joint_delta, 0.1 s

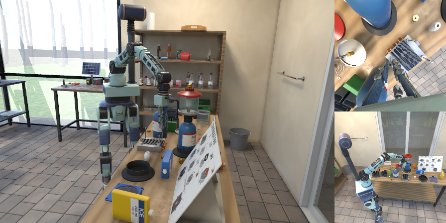R joints -11 61 7 61 -8 59 -13, 656 161 129, 0 -1 -100, 52 -86 1, 16. Torso joints 444. Base. Camera 1916 -292 573, -90 35 -26, 35 94 3

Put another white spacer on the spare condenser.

R499507499496500497501494
